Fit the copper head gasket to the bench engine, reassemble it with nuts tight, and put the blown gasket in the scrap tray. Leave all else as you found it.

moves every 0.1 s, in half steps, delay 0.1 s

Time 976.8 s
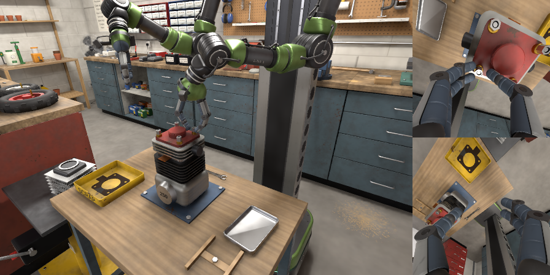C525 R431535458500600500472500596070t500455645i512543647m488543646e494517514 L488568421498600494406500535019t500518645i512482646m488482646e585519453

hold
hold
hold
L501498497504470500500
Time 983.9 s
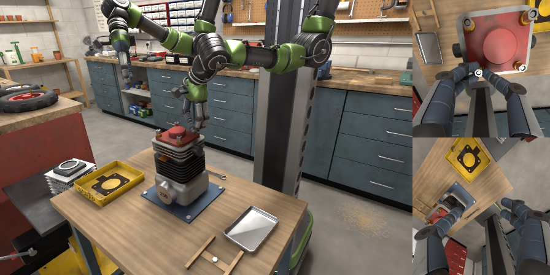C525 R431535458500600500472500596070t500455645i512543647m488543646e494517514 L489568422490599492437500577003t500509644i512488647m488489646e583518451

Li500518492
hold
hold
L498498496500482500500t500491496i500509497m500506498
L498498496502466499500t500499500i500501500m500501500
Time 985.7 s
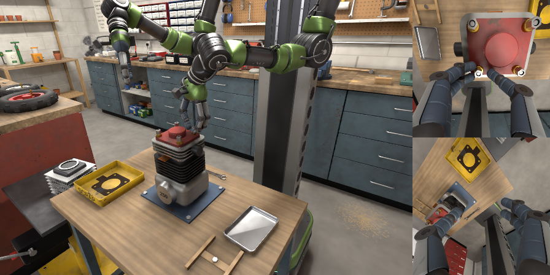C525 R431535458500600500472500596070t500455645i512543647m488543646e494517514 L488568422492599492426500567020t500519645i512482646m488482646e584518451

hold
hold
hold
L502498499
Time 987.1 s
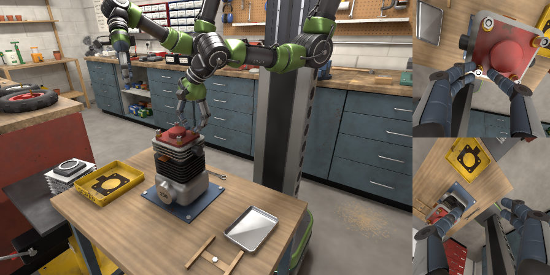C525 R431535458500600500472500596070t500455645i512543647m488543646e494517514 L488568422496600493411500545018t500518646i512483646m488483646e585518452

Lt500495500i500504500m500504500
Lt500495500i500504500m500501500
Lt500495500i500504500m500499500
Lt500495500i500504500
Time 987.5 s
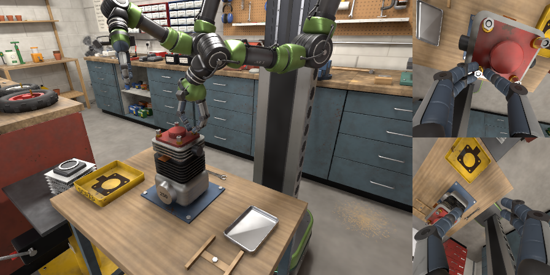C525 R431535458500600500472500596070t500455645i512543647m488543646e494517514 L488568421497600493411500545007t500511646i512488646m488486647e585518452

L503498501500502500500t500499500i500505500
L503498501498520501500i500505500
L505498502497540503500i500506499
L505498502493556505500t500494498i500504498m500503499
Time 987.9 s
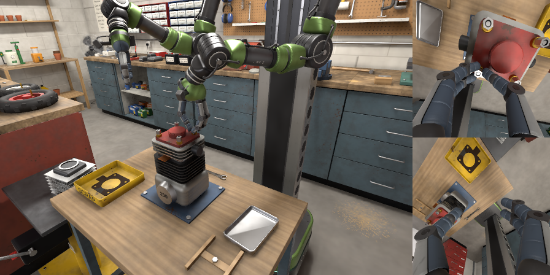C525 R431535458500600500472500596070t500455645i512543647m488543646e494517514 L488568421496600493412500547005t500509646i512490648m488485647e585518452

L506498504494564507500t500487494i500509496m500509497
L506498504494566507500t500480490i500514493m500514495
L508498503496562506500t500485493i500510495m500510496
L507498501497546503500t500485492m500512495
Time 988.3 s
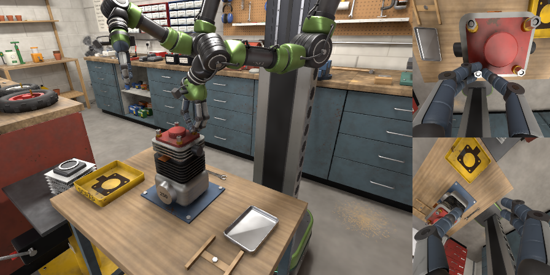C525 R431535458500600500472500596070t500455645i512543647m488543646e494517514 L488568422491599492432500573000t500507645i512494646m488486646e584518451

Lt500483491i500502500m500516494
Lt500482490i500507496m500516493
Lm500517493
Lt500483491i500507496
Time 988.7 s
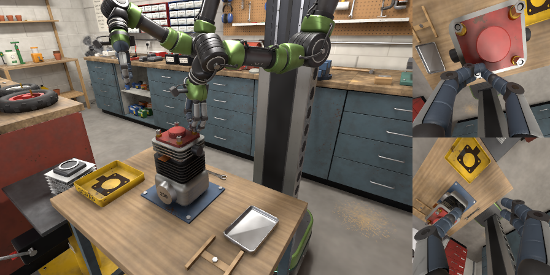C525 R431535458500600500472500596070t500455645i512543647m488543646e494517514 L488568422488599493448500585000t500507645i512499644m488485647e582517450

Li500506497
L504500498500490500500t500491496i500503499m500509497
L503500497502472499500t500499500i500500501m500501500
L503500497503464497500t500501500i500498500m500498500
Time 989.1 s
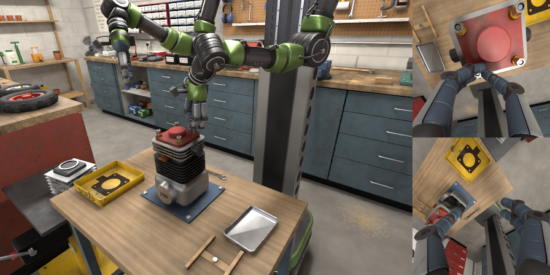C525 R431535458500600500472500596070t500455645i512543647m488543646e494517514 L488568422488599492446500584000t500507645i512499643m488485647e582517450

Lt500502500i500497500m500497500
L504500500502484499500t500503499i500495500m500496500
L504500500t500509500i500487502m500493500
Li500482504m500496500
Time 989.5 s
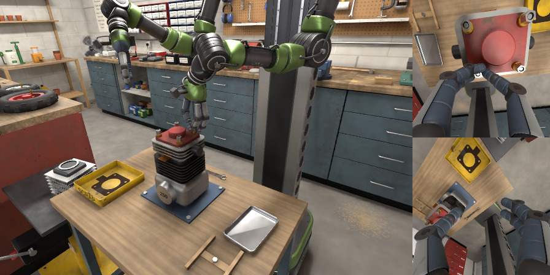C525 R431535458500600500472500596070t500455645i512543647m488543646e494517514 L488568422490599492435500576004t500511645i512498642m488481647e583517450

Lt500507500i500480504m500499500
Li500483503m500504500
Li500495501
Li500502501
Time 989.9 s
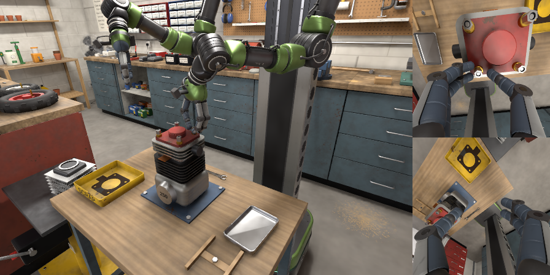C525 R431535458500600500472500596070t500455645i512543647m488543646e494517514 L488568422490599492434499575023t500519645i512478646m488480647e583518451

Li500505500
L504494498t500506500i500498500m500495500
L513478490500496500500t500514500i500488500m500486500
L527458478499492498500t500521500i500479500m500479500
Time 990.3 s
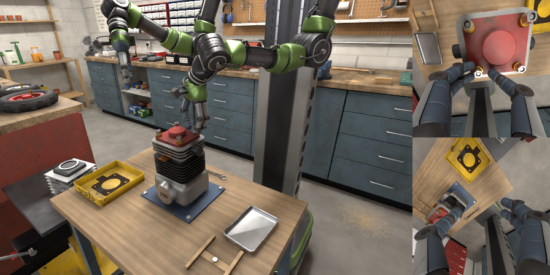C525 R431535458500600500472500596070t500455645i512543647m488543646e494517514 L488568422490599492434499575026t500522645i512479647m488479647e583518451

L554450453501484497500t500524500i500476500m500475500
L578450433503476497500
L597454416503470497500
L603456409503468497500
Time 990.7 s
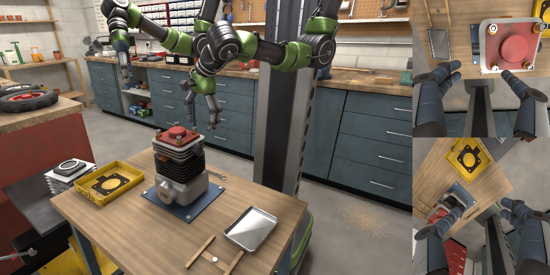C525 R431535458500600500472500596070t500455645i512543647m488543646e494517514 L497561414492599492427500569075t500547646i512455647m488454647e587519450

L604456407503466497500
L604458407503466497500
L604458407503466497500i500499500
L605458408505466496500
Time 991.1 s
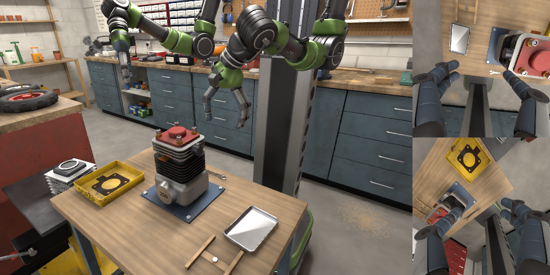C525 R431535458500600500472500596070t500455645i512543647m488543646e494517514 L514554399495600493416499554079t500549645i512453647m488452647e593520449

L605458408505466496500
L607456408505466496500
L606456406503468497500
L604456407503468497500
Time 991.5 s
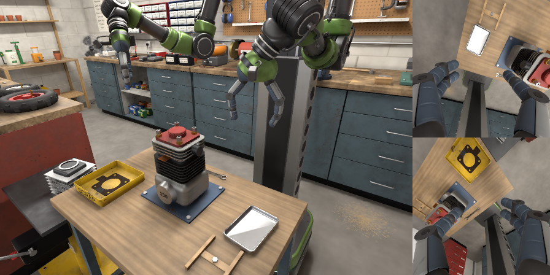C525 R431535458500600500472500596070t500455645i512543647m488543646e494517514 L531547384498600496407499537079t500549645i512452647m488452647e597520446

L604456407504466498500
L605458408504466498500
L605458408504466498500
L600460413504468498500
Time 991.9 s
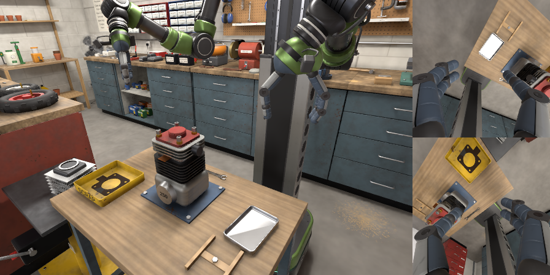C525 R431535458500600500472500596070t500455645i512543647m488543646e494517514 L548540369499600498402499519079t500549645i512452647m488452647e599519440

L586464425504474498500
L569472441504480498500
L544482464501488497500
hold
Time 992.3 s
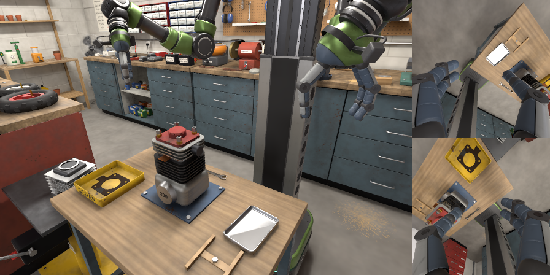C525 R431535458500600500472500596070t500455645i512543647m488543646e494517514 L561535357499600500400499504079t500549645i512452647m488452647e601517432

hold
L501496502
hold
hold
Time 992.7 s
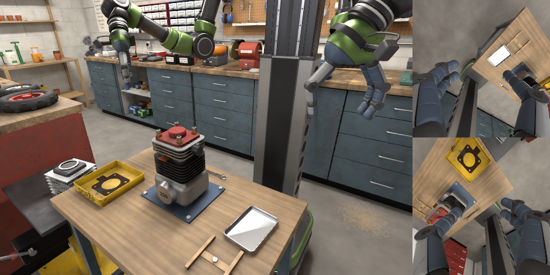C525 R431535458500600500472500596070t500455645i512543647m488543646e494517514 L563534356500600500400500503079t500549645i512452647m488452647e601516430

hold
hold
L499500503
hold
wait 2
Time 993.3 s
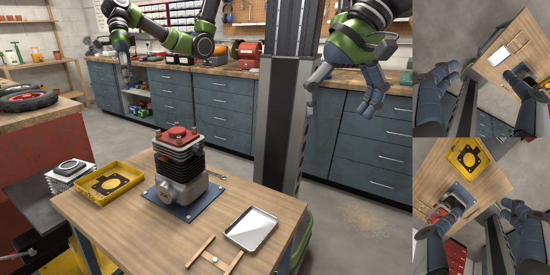C525 R431535458500600500472500596070t500455645i512543647m488543646e494517514 L563534356500600500400500503079t500549645i512452647m488452647e601516430

hold
hold
hold
hold
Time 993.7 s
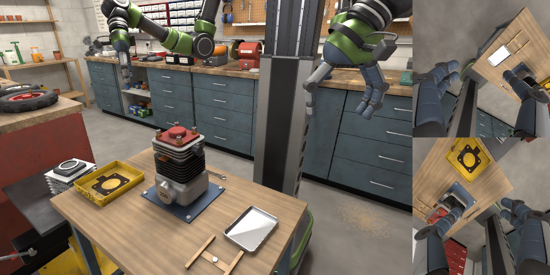C525 R431535458500600500472500596070t500455645i512543647m488543646e494517514 L563534356500600500400500503079t500549645i512452647m488452647e601516430

hold
hold
hold
hold
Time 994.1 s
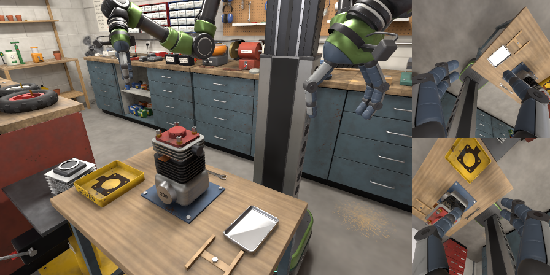C525 R431535458500600500472500596070t500455645i512543647m488543646e494517514 L563534356500600500400500503079t500549645i512452647m488452647e601516430

done
